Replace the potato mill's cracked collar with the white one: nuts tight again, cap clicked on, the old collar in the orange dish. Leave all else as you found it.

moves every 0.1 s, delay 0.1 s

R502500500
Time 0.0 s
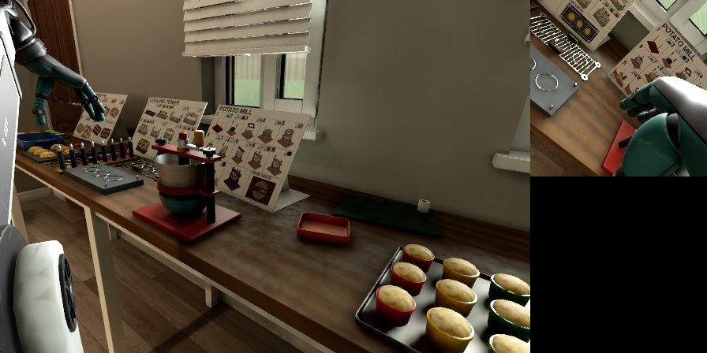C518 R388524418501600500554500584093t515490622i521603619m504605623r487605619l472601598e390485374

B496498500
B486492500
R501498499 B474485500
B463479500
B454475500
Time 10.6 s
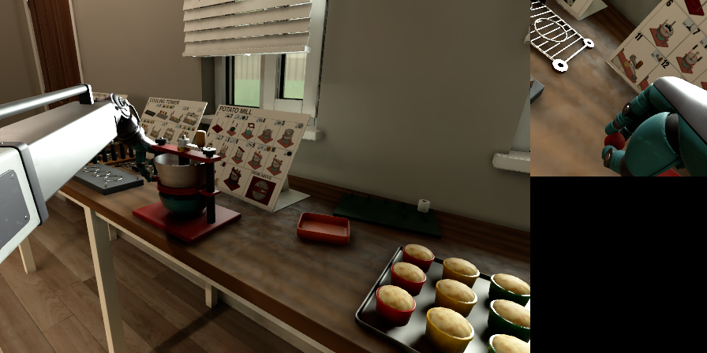C518 R419573454500600500559500581011t515534622i524560622m506562623r492528564l483531556e412524404

R501519500t500505499i499499500m500495498r499501498l500500501
R501510500r499501499l500500502
hold
hold
Rm500496499r500500499
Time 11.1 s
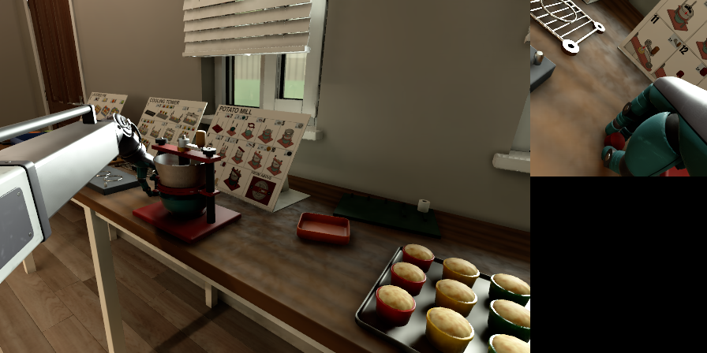C518 R419583454500600500559500581012t515534622i524560622m506562623r492529565l483531557e412532404

R501500500t500502500i500499500m500499500l501500500
Rt500499500i500501500m500501500r500500499l500500499
hold
Rt500498500i500501500m500500499
Rt500498500i500501500m500501499l500500501
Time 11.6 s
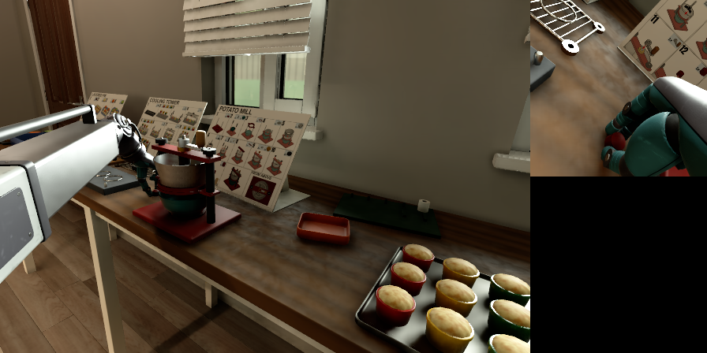C518 R419583454500600500559500581014t515533622i524561623m506564623r492529565l483531556e412532404

Rt500496500i500504501m500503500
Rt500491500i500510500m500507500r500500503l500499504
Rt500489500i500509500m500507500r500501507l500500508
Rt500490500m501504500r500501505l500500506
R501497500t500496500i500499499m501499500r500500503l500501508
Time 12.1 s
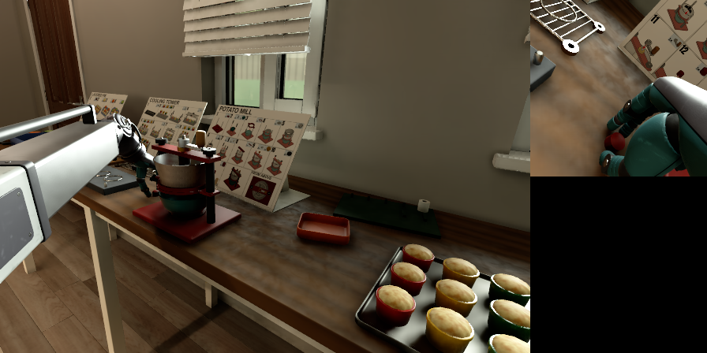C518 R419583454500600500559500581028t515526622i524569624m506570623r492529568l482531560e412532404

R501486500t500495500i500501500m500501500r499501503l500501505
R502474500t500498500i500504500m500503500l500502504
R502462499t500499500r500501503l500501502
R503454498t500501500r500501503l501501502
R504450497
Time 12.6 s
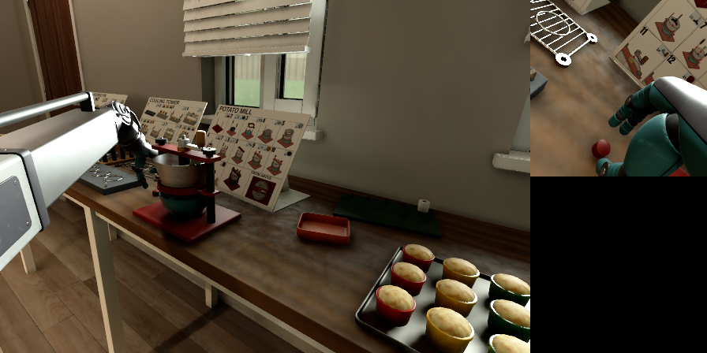C518 R419573453500600500559500581038t515520622i524573623m506573623r491531574l481532567e412524404

R506450496r500500502l501500502
R507449494r500500502
R508449493l500500502
R509450492
R512452489
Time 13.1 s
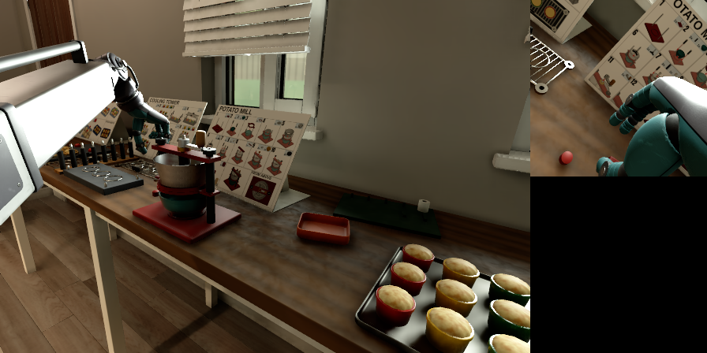C518 R422545451500600500559500581038t515521622i524574623m506574623r492531578l482532570e415500402

R519458483
R525464477500499500500
R531474471
R535483467
R537490466
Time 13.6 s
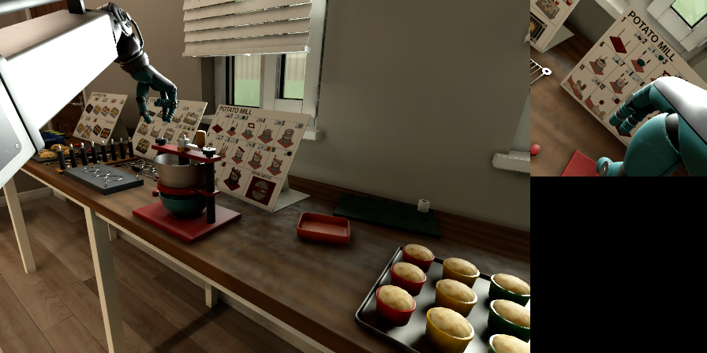C518 R432524440500600500558500582038t515521622i524574623m506574623r492531578l482532570e424482391

R537493466
R536495467
R532497470
R523504479
R514510488
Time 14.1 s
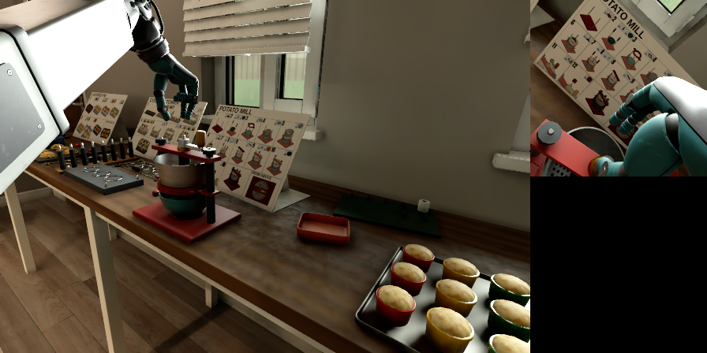C518 R450520421500600500558500582038t515521622i524574623m506574623r492531578l482532570e440480373

R507508495
hold
hold
R501501501
R502508501
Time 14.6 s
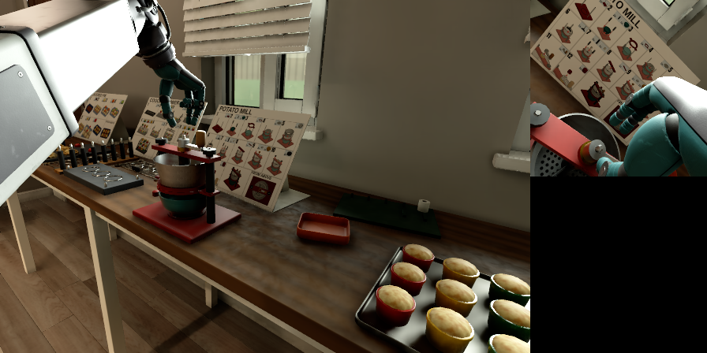C518 R454523418500600500558500581038t515521622i524574623m506574623r492531578l482532570e442482370

R502515500
R502520500
R502520500
R502517500
R502512500
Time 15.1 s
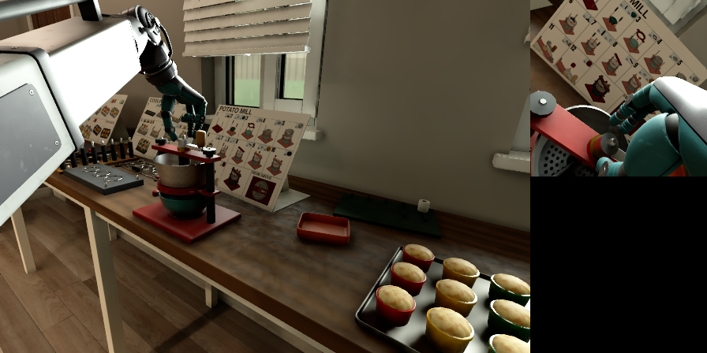C518 R454532418500600500558500581038t515521622i524574623m506574623r492531578l482532570e443489369

R501507500
hold
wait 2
Rt500503500i500497500m500497500
Rt500505500i500496500m500496500
Ri500496500m500496500
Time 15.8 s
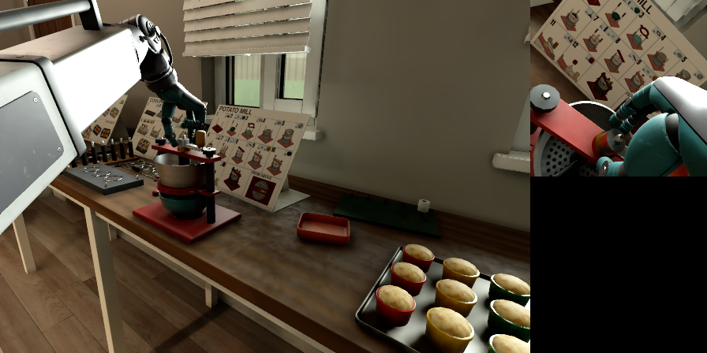C518 R454535418500600500558500581035t515522622i524573623m506572623r492531578l482532570e443492369

Rt500504500i500496500m500496500
Rt500504500i500496500m500496500
Ri500496500m500496500
Rt500504500i500495500m500496500
Rt500504500i500495500m500496500
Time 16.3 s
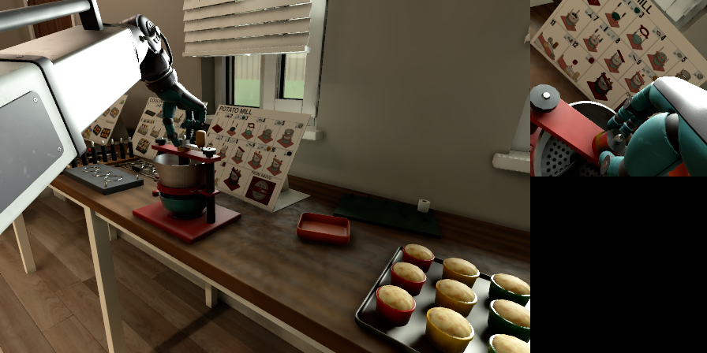C518 R454535418500600500558500581024t515528622i524567623m506566623r492531578l482532570e443492369

Rt500499500i500495500m500496500
Ri500499500m500498500
Rt501511497i499495499m500496498r500500498l501500499
Rt502523492i498491498m499493496r500499496l501499497
Rt503529488i498487496m499489494l502499496
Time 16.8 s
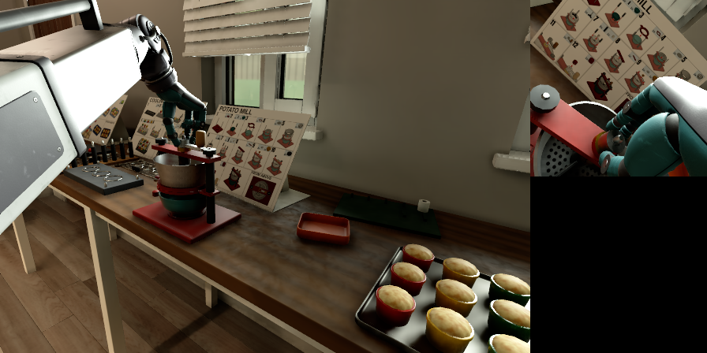C518 R454535418500600500558500581019t515529622i524563623m506563623r492531577l482532570e443492369

Rm499488495r500499496l502499496
R502496501t503525490i498485496m500487495r500499496l502500496
R502488501r500499496l501499496
R502483500i497486496r500499496l501499496
R501482500t503526489r500499496l501499496
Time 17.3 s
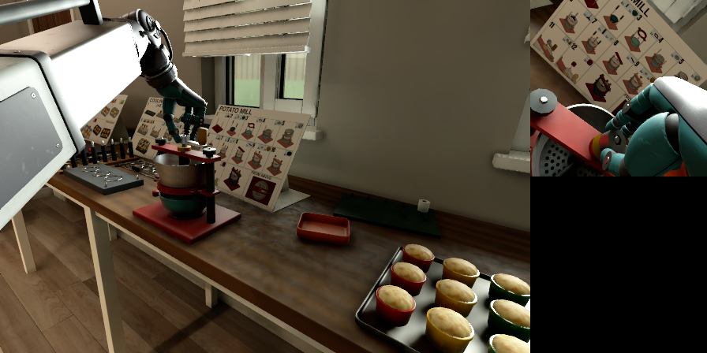C518 R454532418500600500558500581017t515531622i525562623m506563623r492530572l483531563e443490369

R496482501t502519493i498491498m499490496r500499496
R488483503t502521492i498490497r500499496l500500498
R476488506t503523491i498488497m499488495r500499496l500501498
R462497510t503526489i498487496m500486494r500500496
R453503512l500501499
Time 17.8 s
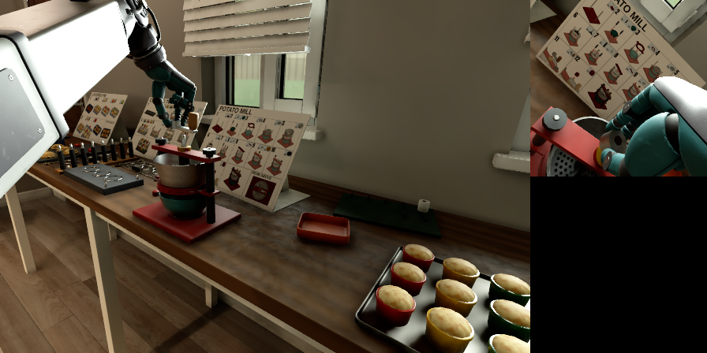C518 R446524420500600500558500581017t515531621i524562623m506563623r492528567l483530558e438483371

R451504513r500500497
R451506513
R452510513
R457519515
R465529517
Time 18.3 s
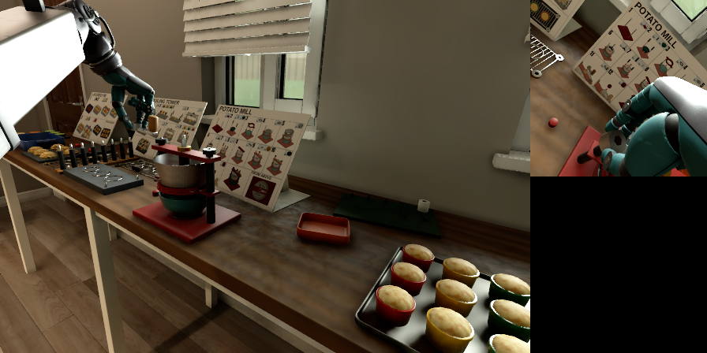C518 R420528428501600500558500581016t515531622i525562623m507563623r492528565l483531557e415485379

R477539517
R488545516
R497549515t505525489r499501498l501500500
R500550515
R502550513
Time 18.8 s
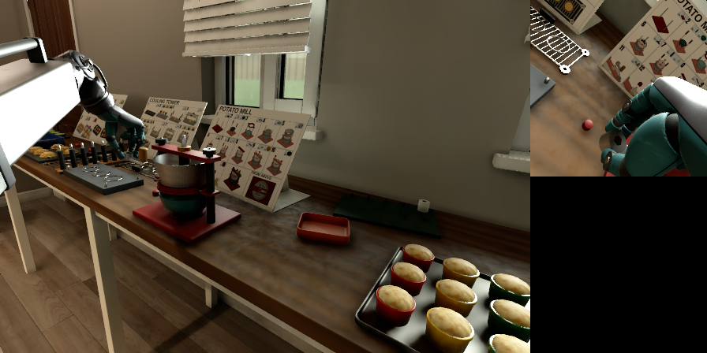C518 R410552437500600500558500581016t515531621i525562623m507563623r492528564l483531557e405504388

R502550511
R502547507
R501541504
R501532501
R501523500
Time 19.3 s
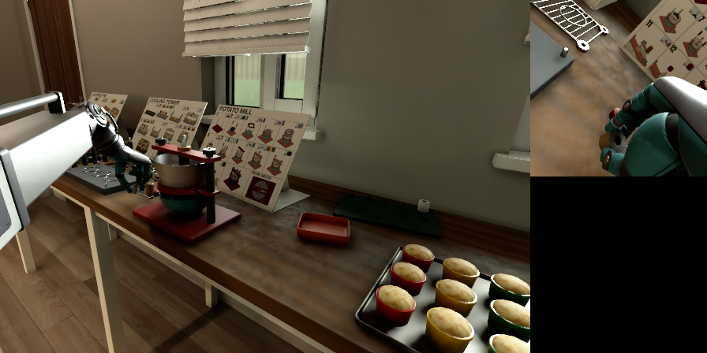C518 R411577441500600500558500582016t516531621i525562623m507563623r492529564l483531556e405526392

R501513500
hold
hold
hold
hold
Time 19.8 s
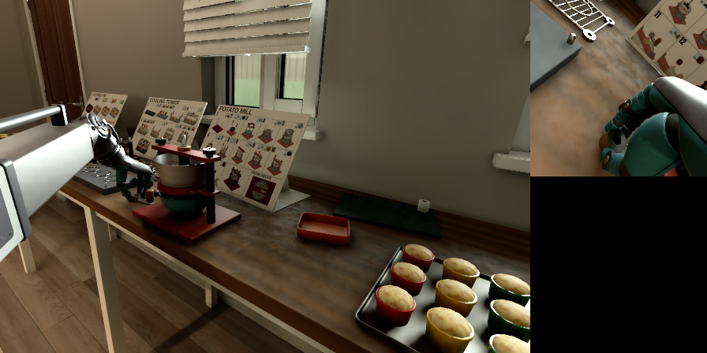C518 R411582441500600500558500582016t516531621i525562623m507563623r492529564l483531556e405532392

R501501500t502513495i498493498m499493497r500500499
Rt500500499i500501500m500500499r500500499l500500499
Rt500499500m500501500r499500500l499500500
R501499500r499500500l500500501
Rt501500500i500501500m500501500r500500501l501500501
Rt500500499i500501500m500501500r501500500l501500500
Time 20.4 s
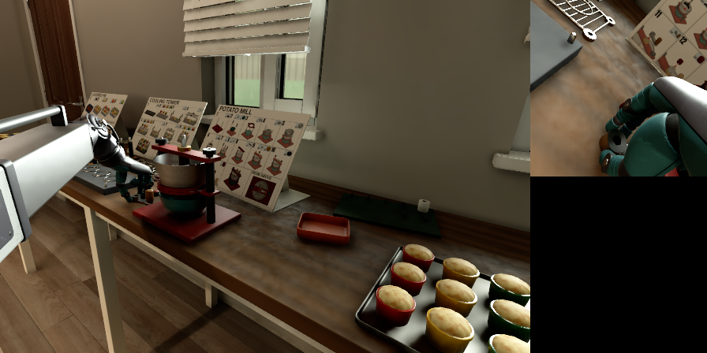C518 R411582441500600500558500582021t516528622i525564623m507565623r491529564l482531556e405532392

Rt500496500i500505500m500505500r501500500l501500501
Rt499491500i500509500m500508500r500500504l500499505
Ri499509500m500508500r499502510l500501509
Rt499496500l500501507
R502497500i499501500m500501500l500501504
R502488500t500498500i500503500m500503500r500501503l500500505
